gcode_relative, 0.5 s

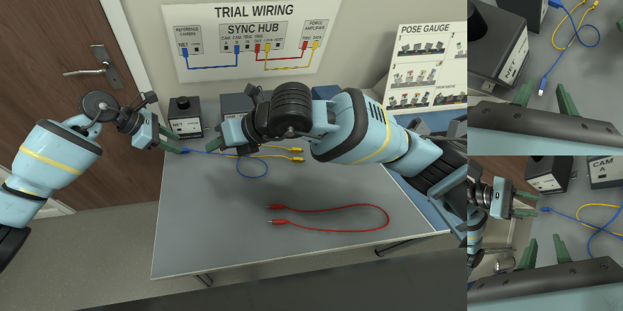R 499 -11 121, 35 61 -71, 42 -78 -46, 32. L 594 110 50, 10 -63 -77, -99 -15 -1, 46. Base. Head -8 50. Camera 188 -10 460, 63 -9 -77, -14 -99 0

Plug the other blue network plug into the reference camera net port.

T1 G91 G1 X-55.6 Y54.4 Z18.5 A13.6 B3.2 C14.6 S31.8
T2 G91 G1 X0.4 Y0.0 Z-1.3
